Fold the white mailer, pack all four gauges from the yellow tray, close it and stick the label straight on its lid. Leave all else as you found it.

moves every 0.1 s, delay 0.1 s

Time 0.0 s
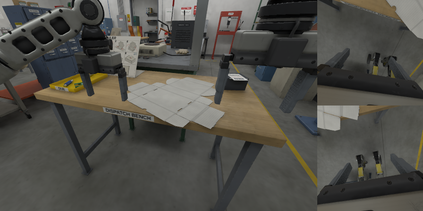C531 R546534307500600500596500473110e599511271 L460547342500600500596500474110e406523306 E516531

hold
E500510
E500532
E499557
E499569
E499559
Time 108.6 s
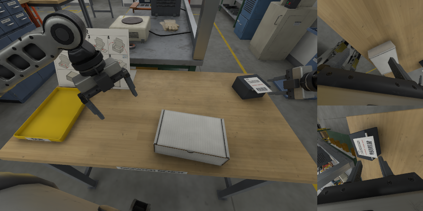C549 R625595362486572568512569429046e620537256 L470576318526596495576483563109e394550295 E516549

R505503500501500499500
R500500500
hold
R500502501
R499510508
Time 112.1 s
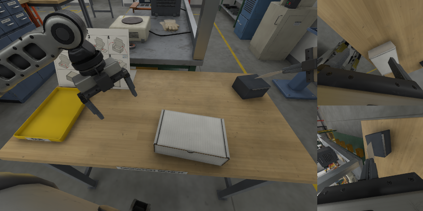C549 R624575360489571570511571430000e624524248 L470576318525597495576483563109e394550295 E516549

R466500451500505500500
R463501449500505501500
R462501447500506501500
R462501446499506500500
R462500448499506500500
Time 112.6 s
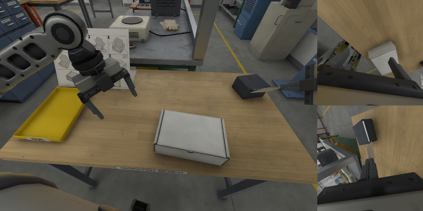C549 R606575334496570571504571430000e629523225 L470576318525597495576483563109e394550295 E516549

R457500456500506500500
R449501465500506500500e500498501
R442500482499506500500
R438500499499506500500
R436501508500506500500e479485581
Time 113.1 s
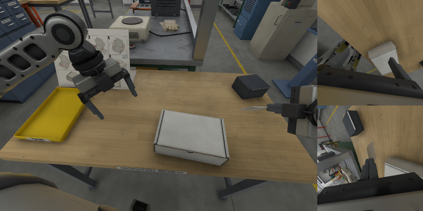C549 R579575316504571571496571429000e628521234 L470577318525597495576483563109e394550295 E516549

R435501507500506500500e467487585
R436500499500506501500e458492578
R437502490500506501500e449497572
R446507485500505500500
R457512485500503500500
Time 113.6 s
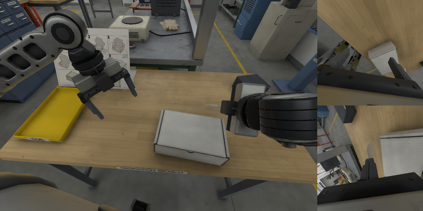C549 R545576315512571570488571430000e605518273 L470576318525597495576483563109e394550295 E516549

R473516489500502500500
R488518493
R496518494
R498516493
R498515490
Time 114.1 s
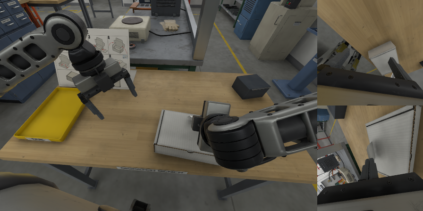C549 R535585310514571569487571431000e596525282 L470577318525597495576483563109e394550295 E516549

R498516487
R498520487
R497524488
R498522491
R499517495
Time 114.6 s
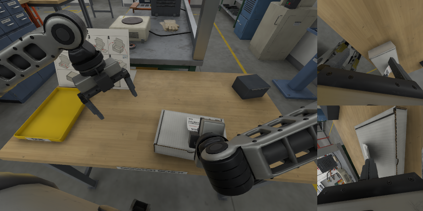C549 R534595304514571569487571431000e592534284 L470577318525597495576483563109e394550295 E516549

R500512497
R500508499
R500505500
R500502500
hold
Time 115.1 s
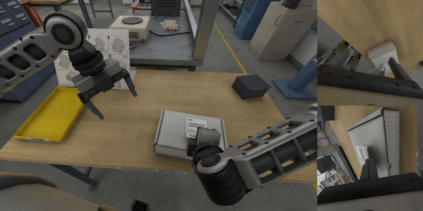C549 R534600303514571569487571431000e591537284 L470577318525597495576483563109e394550295 E516549

R500500500500500500516
hold
hold
hold
R500499499
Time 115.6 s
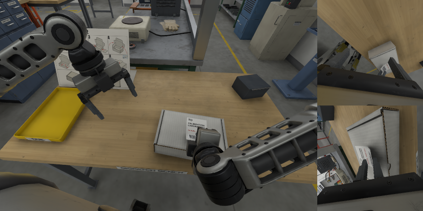C549 R534600303514571569487571431016e591537284 L470577318525597495576483563109e394550295 E516549

R499497495
R498495490e496498503
R497489487e492489506
R498482488499500500540e492480506
R500488499488500502540e510474496
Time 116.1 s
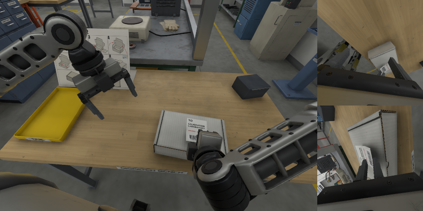C549 R533597299513571569487571430016e589532286 L470577318525597495576483563109e394551295 E516549

R503497514475501504540
R506501523467501506530
R505501524465500508500
R504501524466500508500
R503501523467500508500
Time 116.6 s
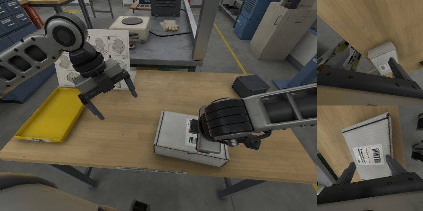C549 R535596307506596527481527406085e600524279 L470577318525597495576483563109e394551295 E516549

R501501514477500506500
R500500505490500503500
hold
hold
hold
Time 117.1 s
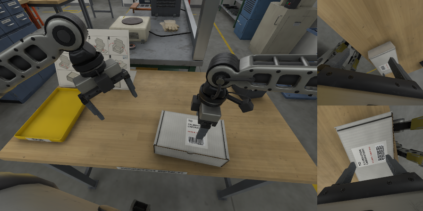C549 R536596312500600499480499402085e598526280 L470577318525597495576483563109e394551295 E516549

hold
R501513499
R500525498
R500525498
R500517499
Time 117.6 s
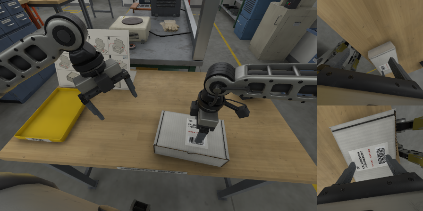C549 R536604312500600500480500402085e598530280 L470577318525597495576483563109e394551295 E516549

R500511500
R500508500
R500504500502500500500
R500504500503500499500
R500504500504499499500
